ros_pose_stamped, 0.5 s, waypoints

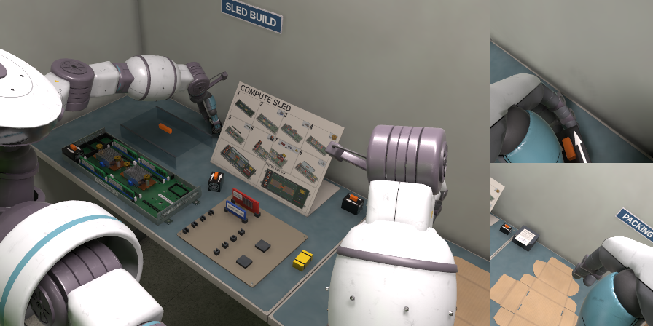R 429 -545 531, 0 0 -100, 100 0 0, 119, tips 21 -14 152, 30 130 154, 6 130 155. L 977 421 58, 15 -34 -93, -46 -86 24, 53, tips 21 -20 153, 34 -93 155, 9 -94 155. Base. Camera -206 -756 1133, 60 52 -60, 67 -75 2
right_pose: {position: {x: 0.4291, y: -0.5451, z: 0.5311}, orientation: {x: 0.707, y: 0.707, z: -0.002, w: 0.000}}
right_gripper: {position: 0.1190}
right_thumb: {thumb_x: 0.0213, thumb_y: -0.0136, thumb_z: 0.1519}
right_index: {index_x: 0.0299, index_y: 0.1296, index_z: 0.1536}
right_middle: {middle_x: 0.0058, middle_y: 0.1303, middle_z: 0.1545}
left_pose: {position: {x: 0.9767, y: 0.4206, z: 0.0578}, orientation: {x: 0.957, y: -0.220, z: 0.113, w: 0.151}}
left_gripper: {position: 0.0526}
left_thumb: {thumb_x: 0.0210, thumb_y: -0.0203, thumb_z: 0.1530}
left_index: {index_x: 0.0337, index_y: -0.0925, index_z: 0.1545}
left_middle: {middle_x: 0.0091, middle_y: -0.0940, middle_z: 0.1545}
base: {forward: 0.0000, left: 0.0000, turn_left: 0.000}

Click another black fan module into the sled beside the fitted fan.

right_thumb: {thumb_x: 0.0212, thumb_y: -0.0135, thumb_z: 0.1519}
right_index: {index_x: 0.0300, index_y: 0.1295, index_z: 0.1536}
left_pose: {position: {x: 0.9583, y: 0.4458, z: 0.0997}, orientation: {x: 0.951, y: -0.244, z: 0.110, w: 0.153}}
left_gripper: {position: 0.0378}
left_thumb: {thumb_x: 0.0226, thumb_y: -0.0408, thumb_z: 0.1496}
left_index: {index_x: 0.0327, index_y: -0.0811, index_z: 0.1526}
left_middle: {middle_x: 0.0082, middle_y: -0.0836, middle_z: 0.1523}
